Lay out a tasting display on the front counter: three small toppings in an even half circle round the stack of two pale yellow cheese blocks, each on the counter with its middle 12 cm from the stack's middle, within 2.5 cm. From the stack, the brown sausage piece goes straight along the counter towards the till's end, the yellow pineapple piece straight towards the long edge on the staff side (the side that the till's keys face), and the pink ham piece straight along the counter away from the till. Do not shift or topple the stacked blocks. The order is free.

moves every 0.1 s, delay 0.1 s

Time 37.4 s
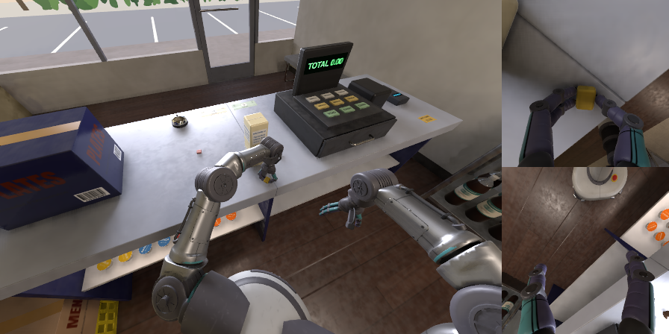C550 R565612297500600500408500538083t500450596i508549597m492549597e575561243 L518634347500600499584500446024t500518595i508483596m492483596e479583307

Lm500499500
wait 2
L498491499501500500500t500503500i500497500m500497500
L494482497501499500500t500506500i500494500m500494500
L487480492503498499500t500507500i500494500m500494500
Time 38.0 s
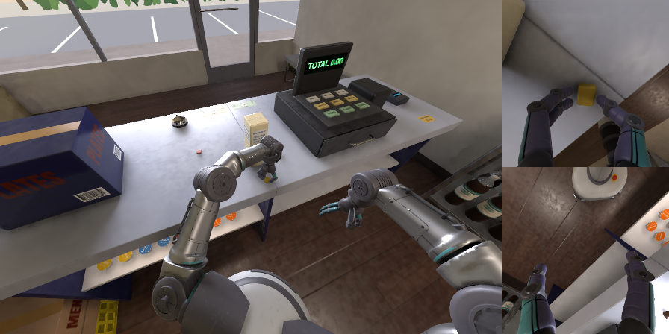C550 R565612297500600500408500538083t500450596i508549597m492549597e575561243 L516630346500600500585500447028t500520595i508481596m492480597e478581306

L480481488505497499500
L471483486506495498500
L463486488507494498500
L457488494508493498500i500499500m500499500
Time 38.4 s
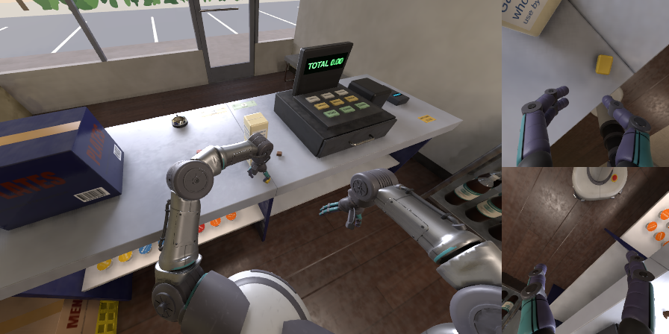C550 R565612297500600500408500538083t500450596i508549597m492549597e575561243 L504623341502600510588503453037t500524595i508477596m492477596e462569301

L454490502508492498500
L455493513507492498500t500500501
L458495524507492499500
L462497531507492499500
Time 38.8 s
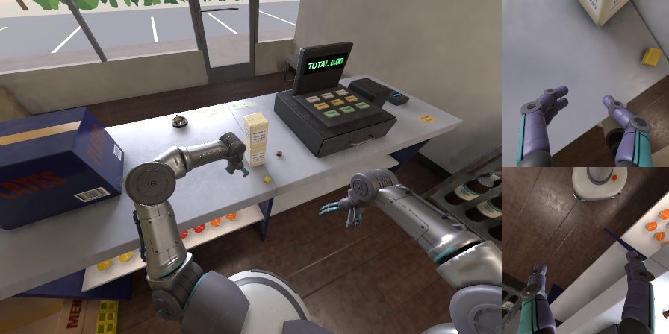C550 R565612297500600500408500538083t500450596i508549597m492549597e575561243 L485620347503598522593505464038t500525596i508476596m492476596e447568296

L464498534507492499500
L465499535507492499500
L466500536507492500500
L465501535508492500500
